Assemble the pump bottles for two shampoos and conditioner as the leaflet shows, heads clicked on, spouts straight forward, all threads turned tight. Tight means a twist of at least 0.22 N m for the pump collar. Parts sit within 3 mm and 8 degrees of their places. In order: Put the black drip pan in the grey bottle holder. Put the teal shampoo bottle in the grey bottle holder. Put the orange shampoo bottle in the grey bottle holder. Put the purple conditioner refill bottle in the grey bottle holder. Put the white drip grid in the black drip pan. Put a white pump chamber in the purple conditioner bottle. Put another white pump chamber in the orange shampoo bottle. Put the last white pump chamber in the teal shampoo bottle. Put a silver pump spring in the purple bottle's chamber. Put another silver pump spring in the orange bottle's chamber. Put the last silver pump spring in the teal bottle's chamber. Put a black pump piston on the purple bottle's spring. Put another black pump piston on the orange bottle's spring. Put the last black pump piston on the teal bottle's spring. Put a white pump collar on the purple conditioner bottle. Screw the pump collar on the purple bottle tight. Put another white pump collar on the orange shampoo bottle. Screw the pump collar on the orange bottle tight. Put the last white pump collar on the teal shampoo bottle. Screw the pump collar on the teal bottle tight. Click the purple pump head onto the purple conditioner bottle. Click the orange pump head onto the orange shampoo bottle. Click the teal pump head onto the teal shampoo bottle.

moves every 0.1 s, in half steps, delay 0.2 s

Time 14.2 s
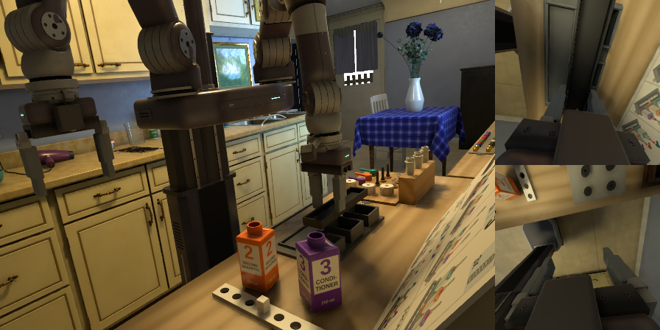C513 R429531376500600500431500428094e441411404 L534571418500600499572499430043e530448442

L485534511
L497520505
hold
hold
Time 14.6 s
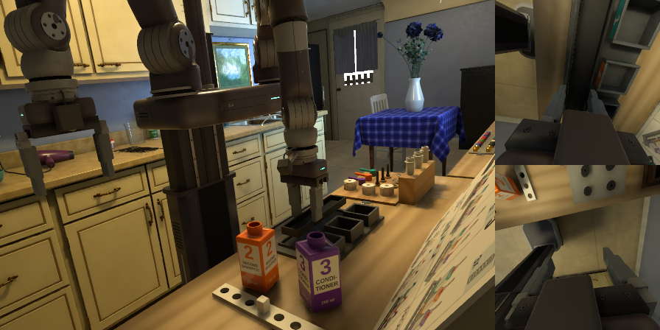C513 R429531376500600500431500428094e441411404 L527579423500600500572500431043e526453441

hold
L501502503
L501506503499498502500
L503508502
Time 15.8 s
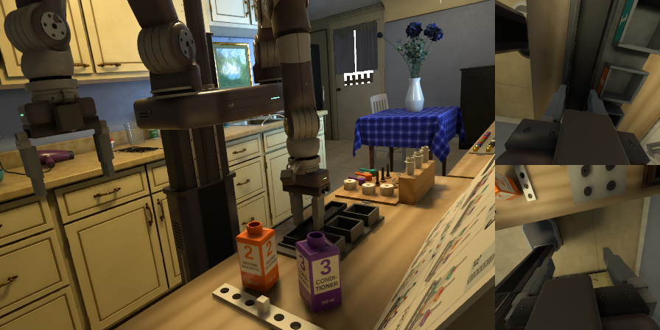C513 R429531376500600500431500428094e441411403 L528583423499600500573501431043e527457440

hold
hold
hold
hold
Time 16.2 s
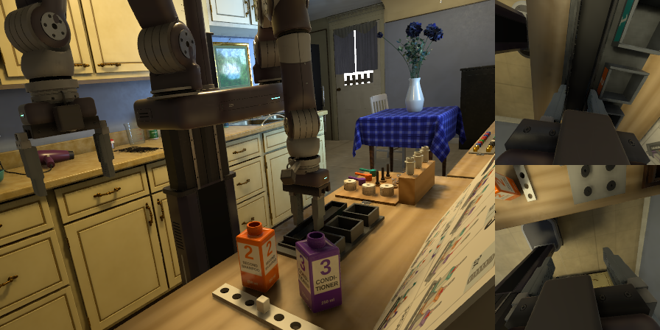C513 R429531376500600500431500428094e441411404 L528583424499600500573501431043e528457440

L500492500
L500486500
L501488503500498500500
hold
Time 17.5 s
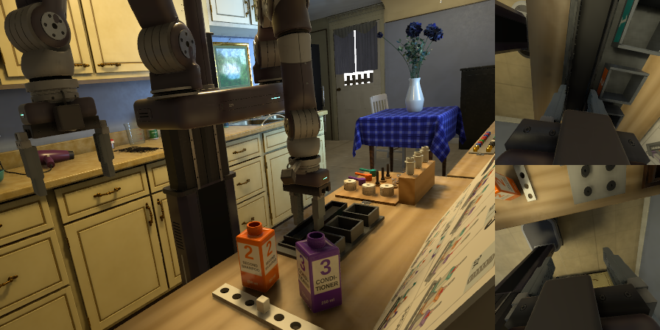C513 R429531376500600500431500428094e441411404 L528583424499600500573501431043e528457440

hold
hold
hold
hold
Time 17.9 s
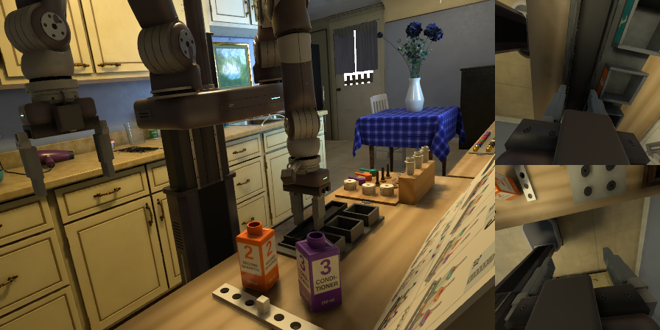C513 R429531376500600500431500428094e441411404 L528583424499600500573501431043e528457440

hold
L499490502
L499482502
L501486503
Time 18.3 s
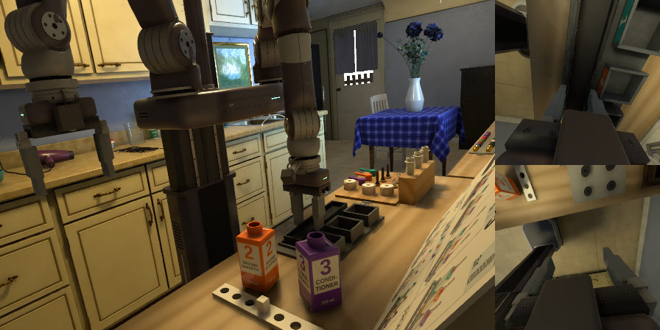C513 R429531376500600500431500428094e441411404 L528582424499600500573500431043e528456440

hold
L501498503
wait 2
L502502501
L502508501
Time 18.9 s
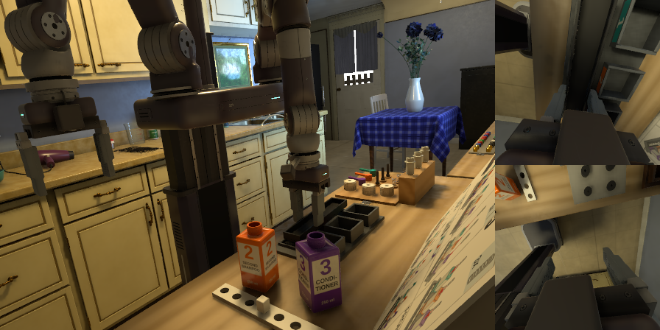C513 R429531376500600500431500428094e441411404 L528581424499600500573501431043e528455440

L502510501
L503510502
L503508502
L501508503
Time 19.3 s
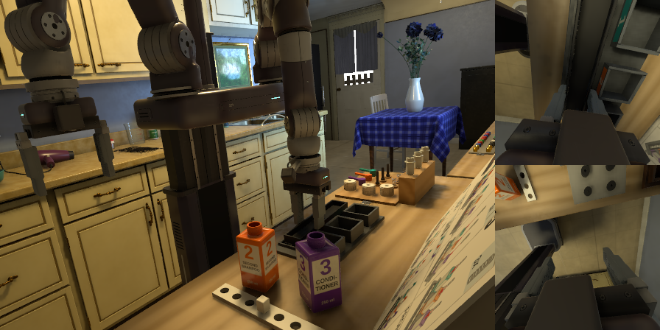C513 R429531376500600500431500428094e441411404 L528583424499600500573501431043e528457440

L501498503
hold
hold
hold
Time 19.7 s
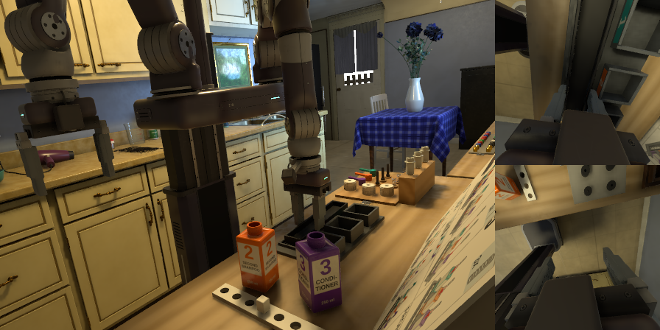C513 R429531376500600500431500428094e441411404 L528583424499600500573501431043e528457440

hold
hold
L501492503
L501486503
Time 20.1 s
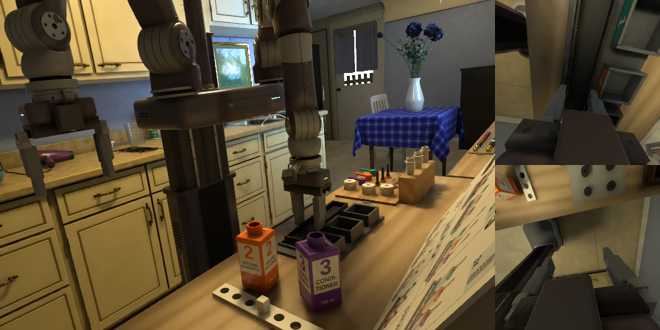C513 R429531376500600500431500428094e441411404 L528583424499600500573501431043e528457440

hold
L501496503
hold
hold
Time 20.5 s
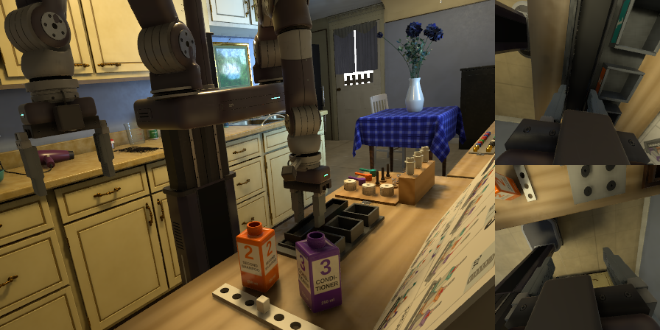C513 R429531376500600500431500428094e441411404 L528581424499600500573501431043e528455440

L497498501
L493498495499500502500
L492498494498500503500
L492500494497502505500
L493502495
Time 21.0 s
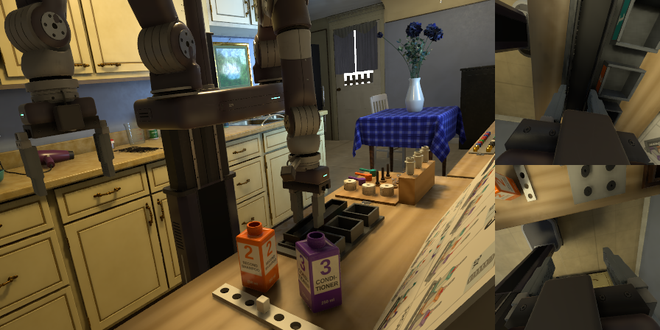C513 R429531376500600500431500428094e441411404 L527581422498600499573501431043e528455440

L496506499
L499510502
L501510503
L501506503
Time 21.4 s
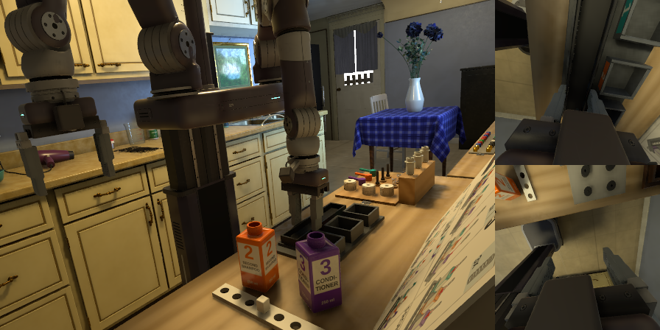C513 R429531376500600500431500428094e441411404 L526583422497600498572501431043e527457441

L501502503
hold
hold
L501498503
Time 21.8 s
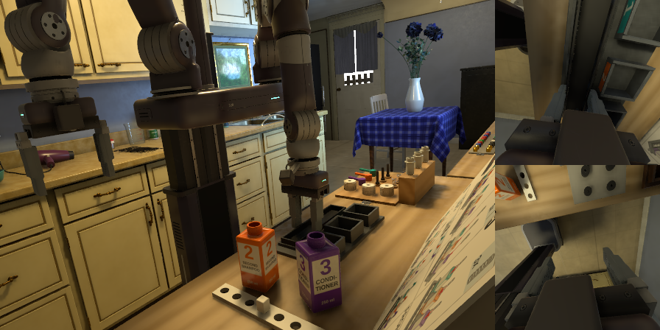C513 R429531376500600500431500428094e441411404 L526583422497600498572501431043e527458440

hold
hold
hold
L501500503498500499510
L501500503498500499507
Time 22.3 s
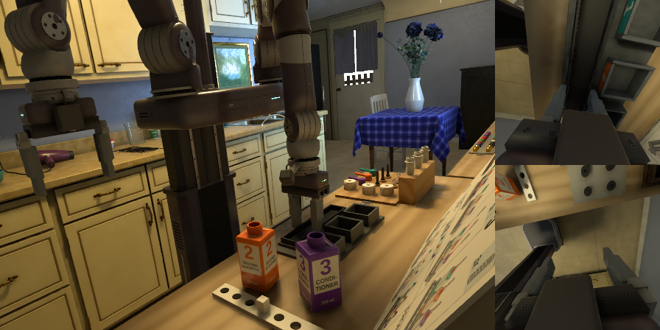C513 R429531376500600500431500428094e441411404 L526583422497600498572501431043e528458441

L501498503500500500500
hold
L501492503
L501474503
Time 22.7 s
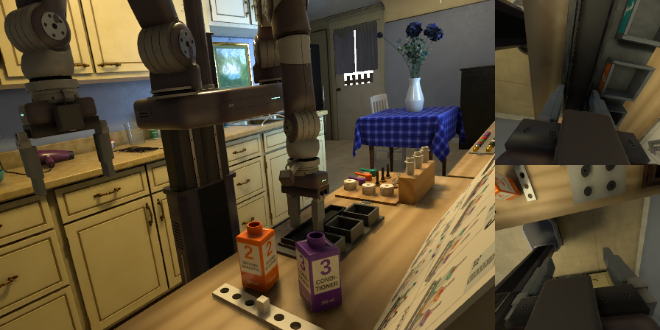C513 R429531376500600500431500428094e441411404 L526583422497600498572501431050e527458440

L511454505500502500500
L541438511502508497500
L571436517505516493500
L593444521507520493500
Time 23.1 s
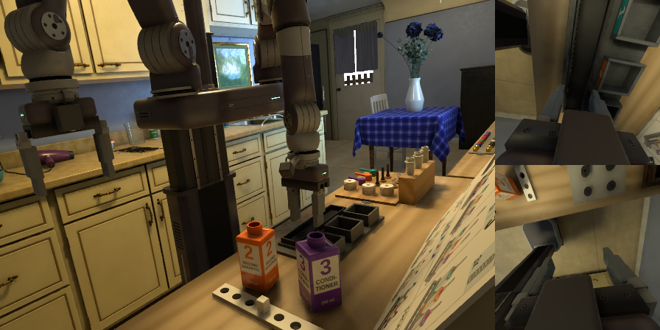C513 R429531376500600500431500428094e441411404 L528576422497600498571501430050e530449442

L605456524508522491500
L609466525507524490500
L612472524507526490500
L613476523506524487500
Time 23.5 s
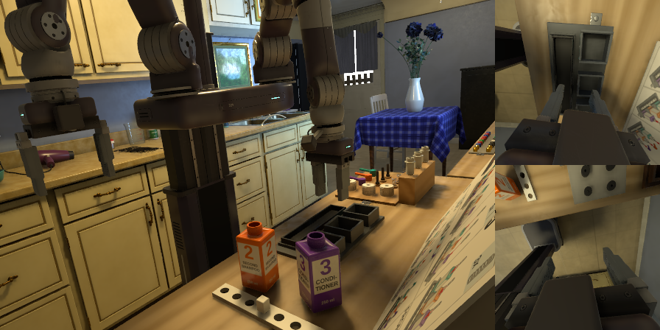C513 R429531376500600500431500428094e441411404 L551565427503600503558501419050e543441447

L615478524506524487500
L615480524506526487500
L615480524506526487493
L613482523505524486500
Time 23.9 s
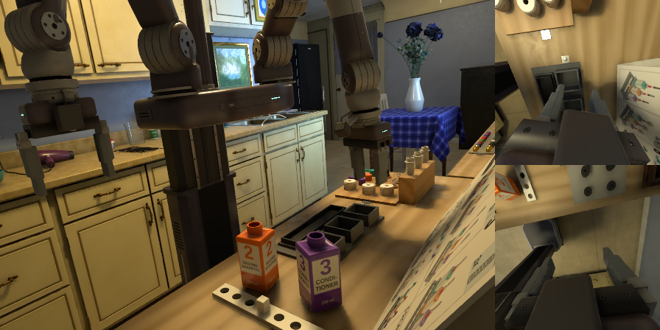C513 R429531376500600500431500428094e440411403 L575560431510599505542500409050e556439453

L616484522503524485500
L615484524505526486500
L615484524505526486500
L614486521502526487500
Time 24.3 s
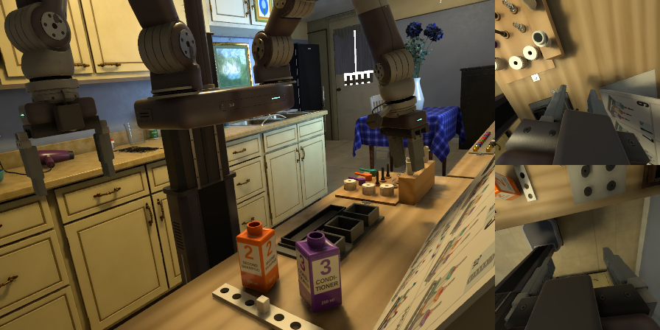C513 R429531376500600500431500428094e440411403 L599557436520598505524500403043e567439459

L614486521502524487500
L616486522500524486500
L617486521500526486500
L614488521499526487500
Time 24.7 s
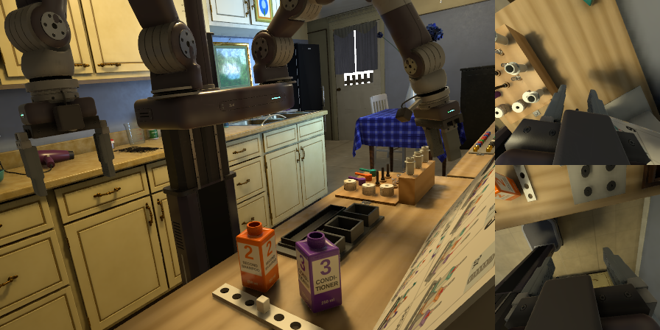C513 R429531376500600500431500428094e440411403 L623555440529596502506500400043e577442466

L614488521499526487500
L614490521499526487500
L614490521497526486500
L614492521497524486500
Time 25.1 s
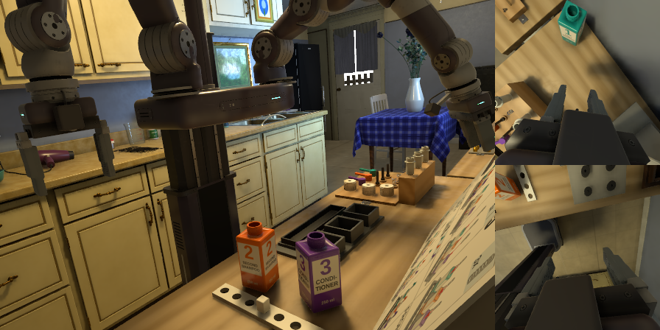C513 R429531376500600500431500428094e440411403 L648553443536593495487500401043e587448472

L613494520497524486500
L610500518496526488500
L593508516495522489500
L562518512497514491500
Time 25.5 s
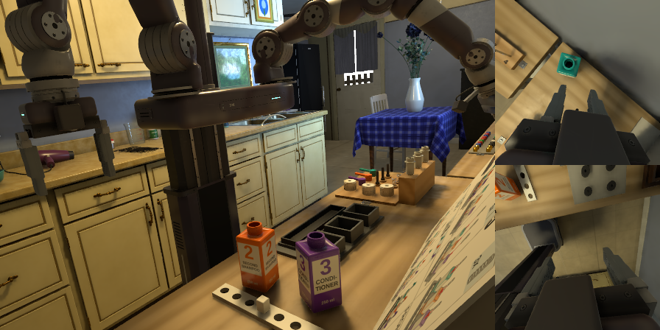C513 R429531376500600500431500428094e440411403 L669552447541590487471500404043e596460479

L531520507497508493500
L512512504
hold
hold
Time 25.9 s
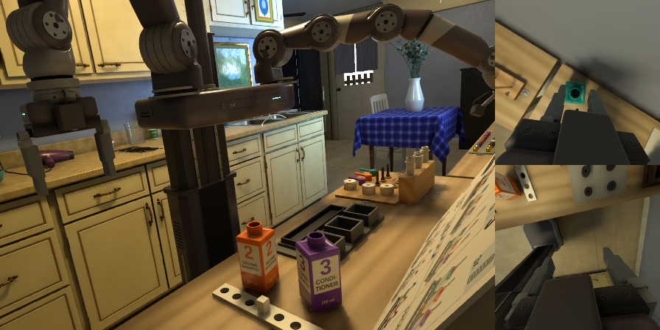C513 R429531376500600500431500428094e440411404 L680556449543588482462499408043e598472483

hold
hold
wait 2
L497498501
hold
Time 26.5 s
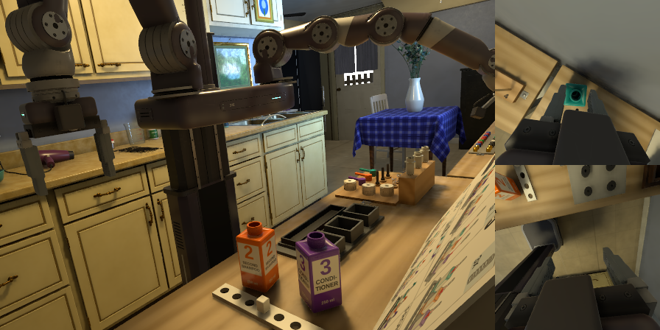C513 R429531376500600500431500428094e440411403 L681556449544588481462499408043e598472483

hold
hold
L499512502501502498500
L501526503
L499532502
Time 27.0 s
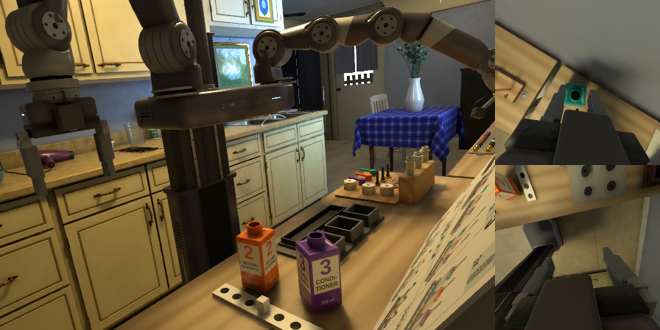C513 R429531376500600500431500428094e440411403 L681557448544588481461500408043e598473482

L500528500
L499516502
hold
hold
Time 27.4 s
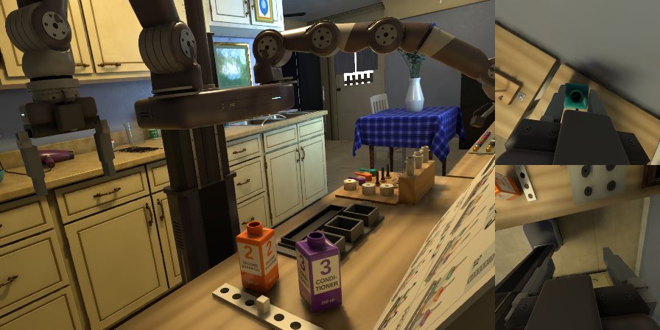C513 R429531376500600500431500428094e440411403 L681563448544588482461500408043e598480482

L499498502500500500477
hold
hold
hold
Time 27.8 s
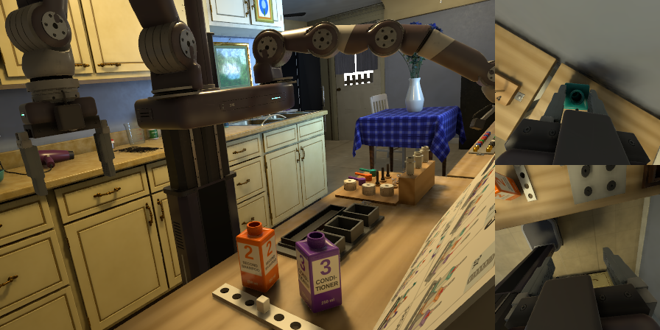C513 R429531376500600500431500428094e440411403 L681563448544588482461500408026e598480482

hold
L499498502498500499493
L499498502498500499504
hold
hold
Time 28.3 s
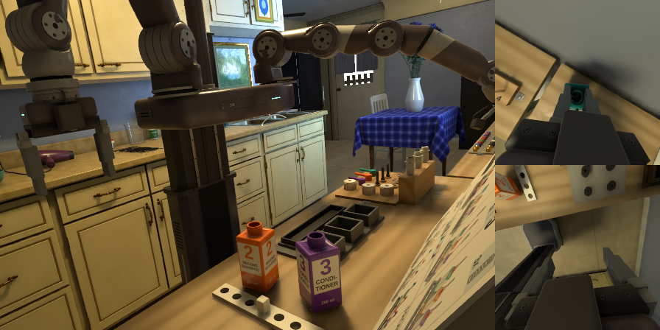C513 R429531376500600500431500428094e440411403 L681563448545588481461500408026e598479483

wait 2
L493480500
L483460500500496500500
L455450498500486500500
L423454495502478501500
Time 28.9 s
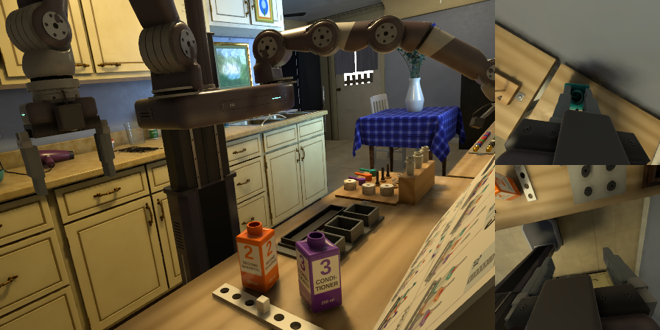C513 R429531376500600500431500428094e440411403 L679559448545587482462500407026e598473482

L402460490502474501500
L393470489502470501500
L391478488499470502500
L390484490499470502500
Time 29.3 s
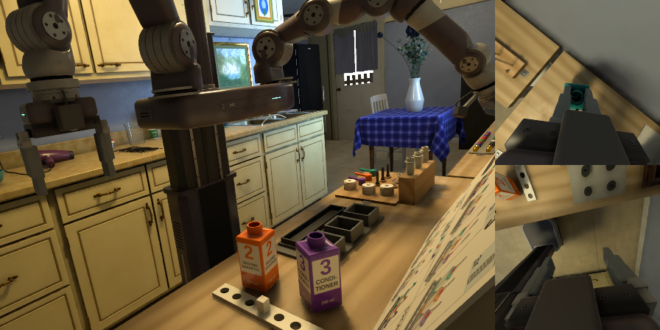C513 R429531376500600500431500428094e440411403 L661551446548587490480500402026e590451476

L389486491501468503500
L389488491502468501500
L390490490500470500500e437474471
L390492490500470500500e440476471
